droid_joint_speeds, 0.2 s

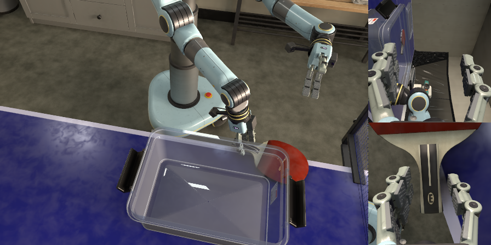R joints 53 0 33 8 -68 -30, 688 -209 15, 27 14 -95, 47 -88 1, 49. L joints 45 -10 50 78 -47 6, 738 -43 260, 60 -80 0, 0 0 100, 80. Torso joints 451. Camera 1049 -696 885, -51 34 -79, 55 84 1

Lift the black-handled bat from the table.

[-0.15, -0.02, 0.47, -0.03, -0.32, 0.06, 0.53, -0.01, 0.00, 0.01, -0.01, 0.00, 0.01, 0.23, 0.000]
